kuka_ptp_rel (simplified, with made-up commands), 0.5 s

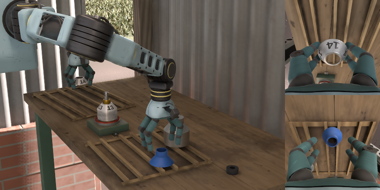R joints 92 81 -118 111 -99 66 32, 389 -384 84, 0 0 -100, -100 1 0, 75, tips 19 -46 131, 19 46 131, -19 46 131, -19 -46 131. L joints 88 74 -111 121 -104 71 57, 380 294 103, 1 1 -100, 99 13 1, 59, tips 19 39 132, 19 -37 131, -19 -37 132, -19 38 131. Torso joints 805. Base. Camera -206 -1428 599, 44 85 -29, 89 -46 -2

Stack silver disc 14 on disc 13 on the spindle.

R: PTP_REL {A1 -0.09, A2 0.01, A3 -0.08, A4 0.01, A5 -0.10, A6 -0.17, A7 0.04}
R: GRIP(75.8)
L: PTP_REL {A1 1.39, A2 -24.72, A3 6.29, A4 -0.92, A5 4.89, A6 6.04, A7 22.55}
L: GRIP(57.7)
L: SET_thumb({thumb_x 0.0, thumb_y 0.6, thumb_z -1.1})
L: SET_middle({middle_x 0.0, middle_y -1.1, middle_z -1.2})
L: SET_ring({ring_x 0.0, ring_y 1.6, ring_z 1.1})
SET_torso({t1 1.0})
